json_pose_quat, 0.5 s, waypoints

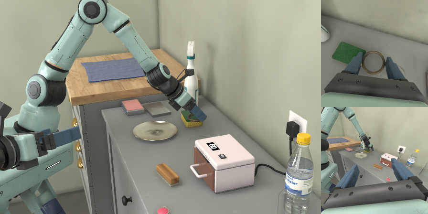R 362 -110 267, 0 99 -13, 96 4 29, 94. L 323 532 72, 34 56 -76, 86 -52 1, 67. Camera 1049 -619 670, -57 73 -39, 80 60 -4
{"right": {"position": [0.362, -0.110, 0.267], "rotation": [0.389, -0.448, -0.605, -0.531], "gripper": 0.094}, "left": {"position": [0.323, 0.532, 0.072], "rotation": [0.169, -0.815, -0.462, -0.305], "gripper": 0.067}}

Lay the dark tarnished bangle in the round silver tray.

{"left": {"position": [0.235, 0.459, 0.069], "rotation": [0.242, -0.672, -0.653, -0.252], "gripper": 0.057}}
